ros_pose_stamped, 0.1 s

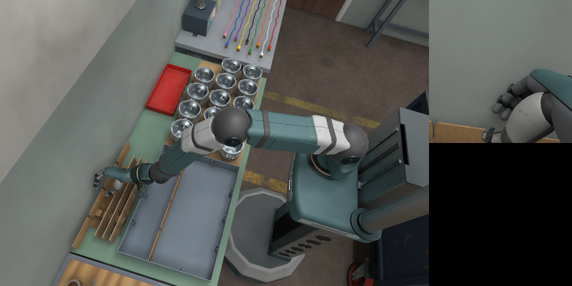R 756 239 96, 43 52 -74, 90 -26 35, 25, tips 15 27 125, 21 67 126, 4 67 125. Base. Camera 391 491 1069, 3 -51 -86, -96 -27 12
pose: {position: {x: 0.7564, y: 0.2386, z: 0.0957}, orientation: {x: -0.708, y: -0.607, z: -0.357, w: 0.061}}
gripper: {position: 0.0246}
thumb: {thumb_x: 0.0153, thumb_y: 0.0272, thumb_z: 0.1246}
index: {index_x: 0.0207, index_y: 0.0668, index_z: 0.1256}
middle: {middle_x: 0.0038, middle_y: 0.0667, middle_z: 0.1254}
base: {forward: 0.0000, left: 0.0000, turn_left: 0.000}

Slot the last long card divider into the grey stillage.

pose: {position: {x: 0.7569, y: 0.2401, z: 0.0839}, orientation: {x: -0.707, y: -0.609, z: -0.355, w: 0.061}}
gripper: {position: 0.0249}
thumb: {thumb_x: 0.0153, thumb_y: 0.0273, thumb_z: 0.1247}
index: {index_x: 0.0208, index_y: 0.0667, index_z: 0.1256}
middle: {middle_x: 0.0037, middle_y: 0.0671, middle_z: 0.1250}
